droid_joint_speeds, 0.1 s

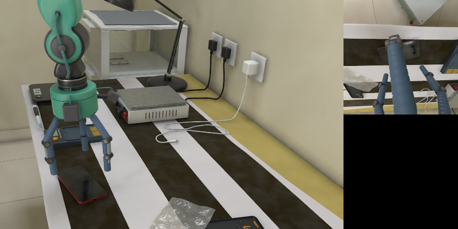R joints -21 7 68 96 -3 4 116, 460 162 727, 8 3 -100, -100 4 -8, 125. Torso joints 169. Camera 938 -537 1242, -32 86 -41, 92 38 7

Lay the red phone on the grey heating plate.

[-0.05, 0.46, -0.22, -0.20, -0.56, 0.22, 0.60, 0.02, 0.000]
